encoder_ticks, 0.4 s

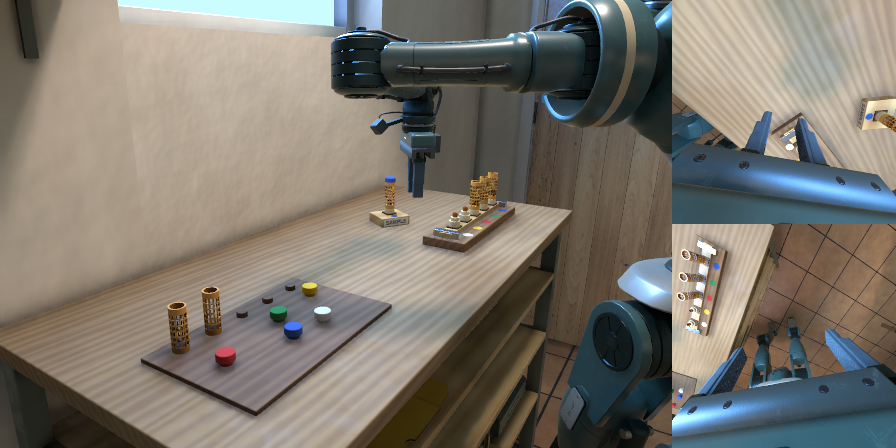R joints 115 35 -86 103 -65 103 -109, 399 -121 377, 0 0 -100, 0 -100 0, 110. L joints 86 86 -94 120 -94 82 -56, 350 383 144, 1 -1 -100, 100 -1 1, 34. Torso joints 479. Base. Camera -690 648 392, 95 -9 -29, -10 -100 0
3362,2446,1070,3216,1309,3219,813,110,3027,3028,977,3417,975,2984,1409,34,479,0,0,2048

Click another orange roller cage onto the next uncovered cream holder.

3364,2445,1072,3214,1311,3222,813,110,3021,3236,963,3436,974,2965,1268,37,476,0,0,2048
